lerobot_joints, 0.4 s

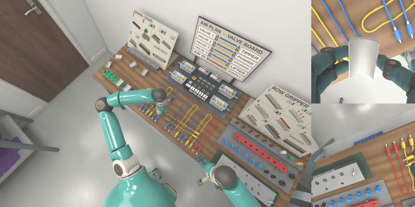R joints 126 39 -55 103 112 -108 8, 372 11 1088, 0 0 -100, 0 100 0, 126, tips 0 -75 146, 12 74 147, -12 74 147. L joints -24 102 61 114 -73 97 -72, 360 431 984, 0 -1 -100, -19 -98 1, 32, tips 0 24 145, 12 -24 146, -12 -24 146. Torso joints 407. Base. Camera 219 157 1905, 14 34 -93, 86 -51 -6
{"right_j1.pos": 125.9, "right_j2.pos": 39.2, "right_j3.pos": -55.5, "right_j4.pos": 102.9, "right_j5.pos": 112.1, "right_j6.pos": -108.2, "right_j7.pos": 8.2, "right_grip.pos": 100, "right_thumb_x.pos": 0.0, "right_thumb_y.pos": -74.9, "right_thumb_z.pos": 145.6, "right_index_x.pos": 11.5, "right_index_y.pos": 73.6, "right_index_z.pos": 146.7, "right_middle_x.pos": -11.5, "right_middle_y.pos": 73.6, "right_middle_z.pos": 146.7, "left_j1.pos": -24.2, "left_j2.pos": 102.2, "left_j3.pos": 60.9, "left_j4.pos": 113.9, "left_j5.pos": -72.6, "left_j6.pos": 96.5, "left_j7.pos": -71.7, "left_grip.pos": 25, "left_thumb_x.pos": 0.0, "left_thumb_y.pos": 24.2, "left_thumb_z.pos": 145.0, "left_index_x.pos": 11.5, "left_index_y.pos": -24.4, "left_index_z.pos": 146.1, "left_middle_x.pos": -11.5, "left_middle_y.pos": -24.5, "left_middle_z.pos": 146.3, "t1.pos": 407.0, "forward.pos": 0.0, "left.pos": 0.0, "turn_left.pos": 0.0}

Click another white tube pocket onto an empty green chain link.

{"right_j1.pos": 126.1, "right_j2.pos": 39.2, "right_j3.pos": -55.4, "right_j4.pos": 102.9, "right_j5.pos": 112.1, "right_j6.pos": -108.4, "right_j7.pos": 8.3, "right_grip.pos": 100, "right_thumb_x.pos": 0.0, "right_thumb_y.pos": -74.9, "right_thumb_z.pos": 145.6, "right_index_x.pos": 11.5, "right_index_y.pos": 73.6, "right_index_z.pos": 146.8, "right_middle_x.pos": -11.5, "right_middle_y.pos": 73.6, "right_middle_z.pos": 146.8, "left_j1.pos": -31.0, "left_j2.pos": 88.6, "left_j3.pos": 75.1, "left_j4.pos": 114.6, "left_j5.pos": -75.2, "left_j6.pos": 108.4, "left_j7.pos": -56.0, "left_grip.pos": 13, "left_thumb_x.pos": 0.0, "left_thumb_y.pos": 11.9, "left_thumb_z.pos": 141.0, "left_index_x.pos": 11.5, "left_index_y.pos": -14.6, "left_index_z.pos": 143.5, "left_middle_x.pos": -11.5, "left_middle_y.pos": -14.7, "left_middle_z.pos": 143.6, "t1.pos": 406.3, "forward.pos": 0.0, "left.pos": 0.0, "turn_left.pos": 0.0}
